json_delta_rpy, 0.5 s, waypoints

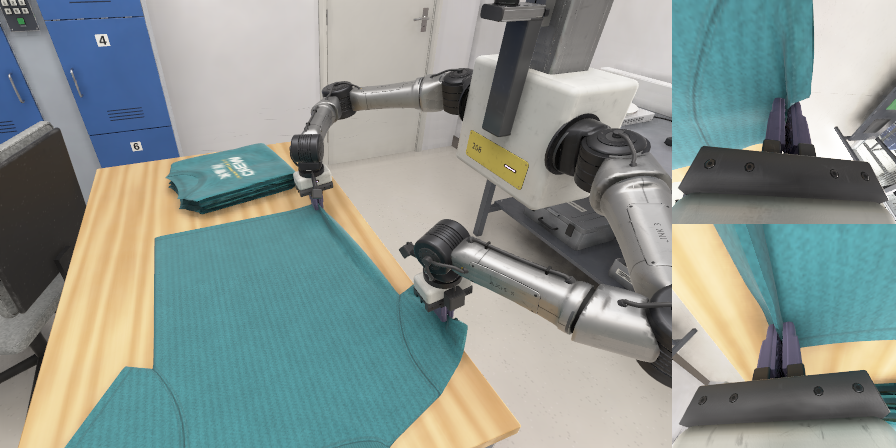R 476 -223 31, -12 0 -99, 99 0 -12, 3. L 369 253 40, -19 0 -98, -98 0 19, 4. Base. Camera 753 667 622, -29 -76 -58, -94 35 0

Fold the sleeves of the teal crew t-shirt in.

{"right": {"position": {"x": -40.7, "y": 3.6, "z": 1.6}, "rotation": {"roll": -0.2, "pitch": 4.6, "yaw": 0.0}, "grip": 0.00}, "left": {"position": {"x": -39.9, "y": 4.3, "z": 7.6}, "rotation": {"roll": 0.0, "pitch": 7.0, "yaw": -0.1}, "grip": 0.06}, "base": {"forward": 0.0, "left": 0.1, "turn_left": 0.0}}
